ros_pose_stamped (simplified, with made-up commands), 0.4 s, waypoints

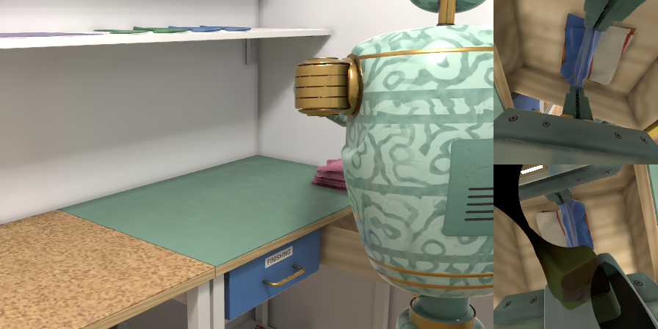R 451 -135 781, -12 36 -92, 76 64 15, 3. L 381 -53 782, -1 25 -97, -76 -63 -16, 3. Base. Camera -1004 572 1312, 96 -16 -24, -17 -99 0
right_pose: {position: {x: 0.4513, y: -0.1355, z: 0.7814}, orientation: {x: -0.401, y: -0.895, z: -0.144, w: 0.130}}
right_gripper: {position: 0.0031}
left_pose: {position: {x: 0.3808, y: -0.0527, z: 0.7820}, orientation: {x: -0.902, y: 0.414, z: 0.056, w: 0.112}}
left_gripper: {position: 0.0030}
base: {forward: 0.0000, left: 0.0000, turn_left: 0.000}

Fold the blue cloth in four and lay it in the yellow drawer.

right_pose: {position: {x: 0.4421, y: -0.1444, z: 0.7705}, orientation: {x: -0.406, y: -0.894, z: -0.141, w: 0.125}}
right_gripper: {position: 0.0008}
left_pose: {position: {x: 0.3707, y: -0.0601, z: 0.7709}, orientation: {x: -0.902, y: 0.416, z: 0.047, w: 0.107}}
left_gripper: {position: 0.0000}
